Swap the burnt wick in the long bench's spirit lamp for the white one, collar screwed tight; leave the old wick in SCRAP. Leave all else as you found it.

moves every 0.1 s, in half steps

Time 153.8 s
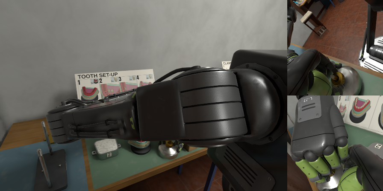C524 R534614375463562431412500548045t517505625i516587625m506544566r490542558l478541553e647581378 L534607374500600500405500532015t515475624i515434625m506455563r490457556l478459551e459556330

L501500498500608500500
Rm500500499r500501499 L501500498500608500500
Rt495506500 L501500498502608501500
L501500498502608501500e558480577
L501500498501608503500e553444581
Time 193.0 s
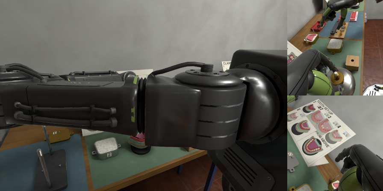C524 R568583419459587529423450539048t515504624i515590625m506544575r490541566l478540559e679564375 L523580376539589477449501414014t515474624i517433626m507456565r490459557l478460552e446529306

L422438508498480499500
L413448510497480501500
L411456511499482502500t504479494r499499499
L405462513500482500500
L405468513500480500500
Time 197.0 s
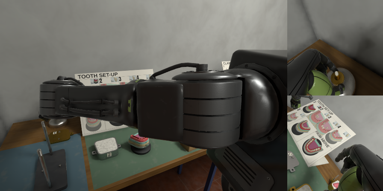C524 R568583419459587529423450539048t515504624i515590625m506544575r490541566l478540559e679563375 L393609418502589545600500496015t517474624i517434626m507455563r490458556l478459551e455541332

hold
L503500499t502482495i501518495r500499500
Lt501493499i500507499
Lt500501500i500499500r500501500
Lt500503500i501497500r500501500
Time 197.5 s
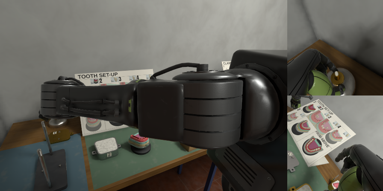C524 R568583419459587529423450539048t515504624i515590625m506544575r490541566l478540559e679564375 L393609418502589545600500496017t517476625i516432626m507455563r490458556l478459551e455542333

Lt500504500i501495500
Lt499511500i500488500m500501505r500501502l501502502
L504496498t499509500i499487499m500502507r500501506l501502505
Li499493499m500502507l501502505
Lt499501500i499499500m499500506
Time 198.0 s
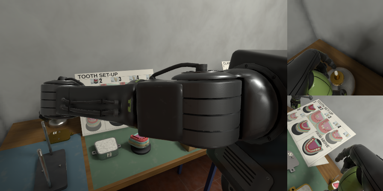C524 R568583419459587529423450539048t515504624i515590625m506544575r490541566l478540559e679564375 L393609418502589545600500496033t516486625i516419625m507457570r490459562l479461556e455542333

Lr500500502l500500502
Lm500499503r500500502l500500502
Lr500500502
L504494498r500500502l500500502
L504482498r500500502
L501468498
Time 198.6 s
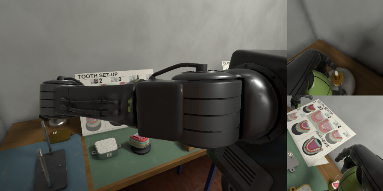C524 R568583419459587529423450539048t515504624i515590625m506544575r490541566l478540559e679564375 L393608418502589545600500496033t515486625i515420626m506456574r490459565l478461559e455541332

L501456498
L502448497
L488444481498494508500
L473448462496490516500
L479458444493488524500
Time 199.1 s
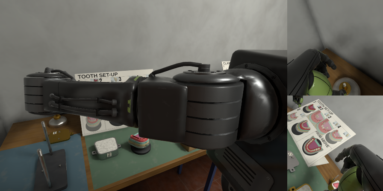C524 R568583419459587529423450539048t515504624i515590625m506544575r490541566l478540559e679564375 L390595414495590544600506500033t515486625i515420626m506456574r490459566l478461559e451535326

L494466434491488527500
L512470431492490530500e482478439
L523474432493492528500
L527480444493494524500
L525486457495496518500
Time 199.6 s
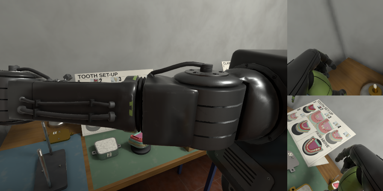C524 R568583419459587529423450539048t515504624i515590625m506544575r490541566l478540559e679563375 L390588398469588536595530507033t515486625i515420626m506456574r490459566l478461559e447530310

L516492477
L507496492499500502500
L503498499
hold
hold
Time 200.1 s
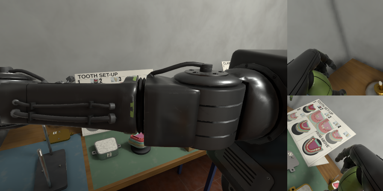C524 R568583419459587529423450539048t515504624i515590625m506544575r490541566l478540559e679563375 L392587394464587534593536508033t515486625i515420626m506456574r490459566l478461559e446530307

hold
L504496498
L504496498
L504496498
hold
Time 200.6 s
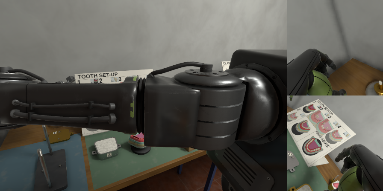C524 R568583419459587529423450539048t515504624i515590625m506544575r490541566l478540559e679563375 L392587394464587534593535508033t515486625i515420626m506456574r490459566l478461559e446530307

hold
hold
hold
hold
hold
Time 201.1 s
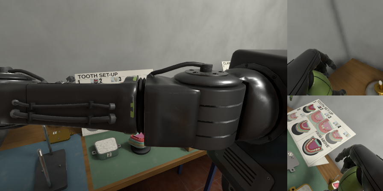C524 R568583419459587529423450539048t515504624i515590625m506544575r490541566l478540559e679563375 L392587393464587534593535508033t515486625i515420626m506456574r490459566l478461559e446530307

done
